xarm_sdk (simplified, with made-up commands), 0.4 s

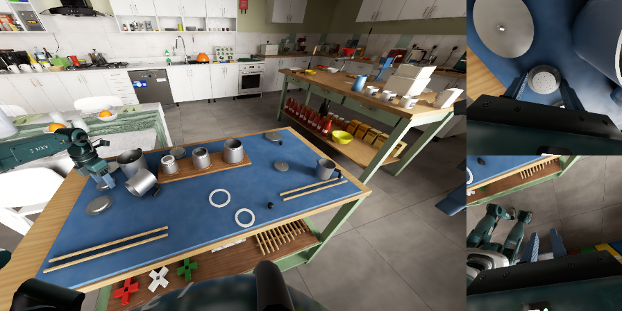R 331 -317 1093, -1 1 -100, 44 -90 -1, 25. L 432 598 844, 0 0 -100, -19 -98 0, 64. Base. Head 11 39. Camera 114 16 1315, 77 15 -62, 19 -98 0
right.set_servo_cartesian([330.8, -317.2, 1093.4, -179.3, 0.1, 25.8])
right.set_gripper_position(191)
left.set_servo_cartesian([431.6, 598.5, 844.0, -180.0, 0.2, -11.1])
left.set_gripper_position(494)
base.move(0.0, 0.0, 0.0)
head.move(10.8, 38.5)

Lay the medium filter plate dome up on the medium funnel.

left.set_servo_cartesian([431.8, 598.7, 851.0, -180.0, 0.2, -11.1])
left.set_gripper_position(420)
base.move(-0.1, 0.0, 0.0)
